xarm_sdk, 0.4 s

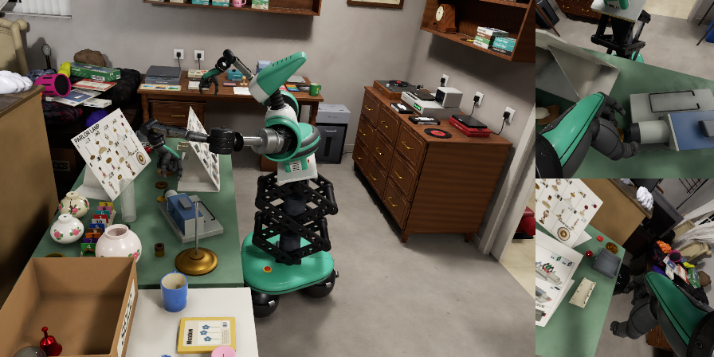R 478 -322 1046, -1 0 -100, 100 0 -1, 40, tips 15 9 124, 15 84 125, 7 44 74, -10 40 66, -22 39 59. L 525 335 869, -10 55 -83, 61 69 38, 37, tips 15 -11 124, 15 -83 126, 6 -43 74, -10 -40 66, -21 -39 60. Base. Camera 137 1870 1701, -1 -89 -46, -100 -3 8
right.set_servo_cartesian([478.2, -322.4, 1045.6, -179.3, 0.0, 90.2])
right.set_gripper_position(351)
right.move_thumb(15.1, 9.3, 124.4)
right.move_index(14.8, 84.0, 125.3)
right.move_middle(6.6, 43.8, 73.9)
right.move_ring(-9.8, 40.2, 65.8)
right.move_little(-21.7, 39.3, 59.2)
left.set_servo_cartesian([525.0, 334.9, 869.3, 155.3, -23.7, 148.9])
left.set_gripper_position(328)
left.move_thumb(15.0, -11.0, 124.2)
left.move_index(15.1, -82.8, 125.5)
left.move_middle(6.4, -43.3, 74.0)
left.move_ring(-9.7, -40.0, 66.2)
left.move_little(-21.2, -38.7, 59.5)
base.move(0.0, 0.0, 0.0)

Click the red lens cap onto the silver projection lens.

right.set_servo_cartesian([477.8, -322.6, 1045.7, -179.4, 0.0, 90.1])
right.set_gripper_position(352)
right.move_index(14.8, 84.5, 125.2)
right.move_middle(6.6, 43.6, 73.1)
right.move_ring(-9.9, 40.1, 65.9)
right.move_little(-21.6, 39.3, 59.2)
left.set_servo_cartesian([521.5, 332.2, 887.0, 154.5, -17.9, 165.5])
left.set_gripper_position(330)
left.move_thumb(14.3, -10.8, 124.2)
left.move_index(15.3, -83.0, 125.5)
left.move_middle(6.4, -43.3, 74.1)
left.move_ring(-9.8, -40.2, 65.6)
left.move_little(-20.9, -38.8, 59.6)
